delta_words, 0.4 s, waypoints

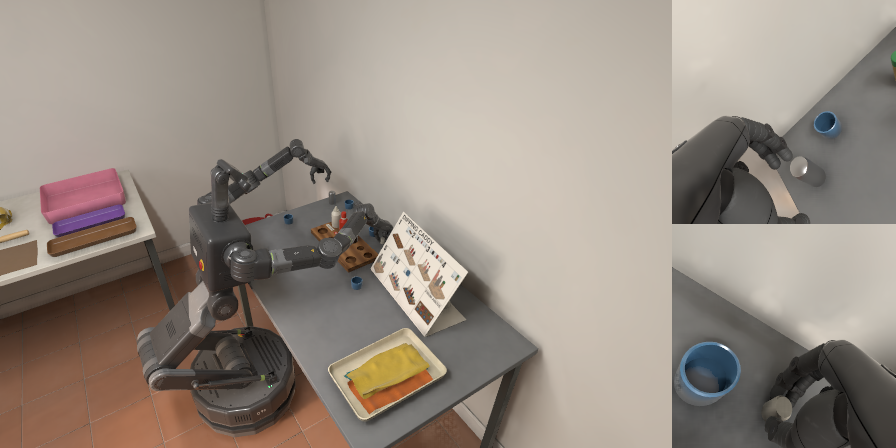R 190 1259 1630, 0 100 -1, 93 0 38, 15, tips 16 32 124, 24 63 125, 6 62 125, -10 40 63, -21 40 57. L -107 1113 1951, 1 100 0, -94 1 -34, 53, tips 15 -13 124, 24 -81 125, 6 -81 125, -10 -40 66, -21 -39 60. Base. Camera 1281, -1 58 81, 100 2 0

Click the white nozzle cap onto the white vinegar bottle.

R up 36 away 1 close 15t502524491i498486495m500488494r500500496l500501497 L right 0 open 1t500500500i500501500m500500500r500500500l500500500 B500500500
